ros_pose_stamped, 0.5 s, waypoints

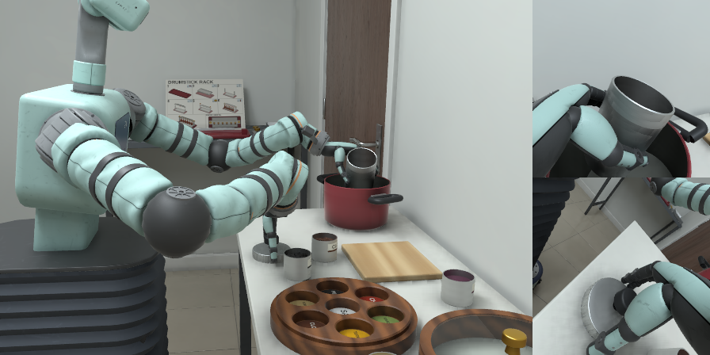R 424 -146 19, 0 1 -100, 2 100 1, 81, tips 13 -10 103, 18 89 104, 3 89 105. L 662 37 122, 32 -59 -74, -95 -21 -24, 61, tips 13 -4 104, 18 -76 105, 4 -78 105. Base. Camera 305 -1135 411, 11 97 -24, 99 -11 0
right_pose: {position: {x: 0.4241, y: -0.1463, z: 0.0191}, orientation: {x: 0.009, y: 1.000, z: 0.004, w: 0.001}}
right_gripper: {position: 0.0806}
right_thumb: {thumb_x: 0.0125, thumb_y: -0.0101, thumb_z: 0.1032}
right_index: {index_x: 0.0177, index_y: 0.0894, index_z: 0.1041}
right_middle: {middle_x: 0.0029, middle_y: 0.0888, middle_z: 0.1048}
left_pose: {position: {x: 0.6622, y: 0.0368, z: 0.1223}, orientation: {x: 0.700, y: -0.618, z: 0.336, w: 0.124}}
left_gripper: {position: 0.0608}
left_thumb: {thumb_x: 0.0128, thumb_y: -0.0036, thumb_z: 0.1045}
left_index: {index_x: 0.0176, index_y: -0.0762, index_z: 0.1054}
left_middle: {middle_x: 0.0037, middle_y: -0.0777, middle_z: 0.1052}
base: {forward: 0.0000, left: 0.0000, turn_left: 0.000}

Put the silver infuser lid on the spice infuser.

right_pose: {position: {x: 0.4241, y: -0.1466, z: 0.0138}, orientation: {x: 0.009, y: 1.000, z: 0.003, w: 0.001}}
right_gripper: {position: 0.0774}
right_thumb: {thumb_x: 0.0125, thumb_y: -0.0016, thumb_z: 0.1041}
right_index: {index_x: 0.0177, index_y: 0.0851, index_z: 0.1052}
right_middle: {middle_x: 0.0039, middle_y: 0.0830, middle_z: 0.1048}
left_pose: {position: {x: 0.6598, y: 0.0284, z: 0.1327}, orientation: {x: 0.691, y: -0.626, z: 0.337, w: 0.131}}
left_gripper: {position: 0.0462}
left_thumb: {thumb_x: 0.0156, thumb_y: -0.0407, thumb_z: 0.0974}
left_index: {index_x: 0.0167, index_y: -0.0516, index_z: 0.1034}
left_middle: {middle_x: 0.0044, middle_y: -0.0636, middle_z: 0.1034}
base: {forward: 0.0001, left: 0.0001, turn_left: 0.000}
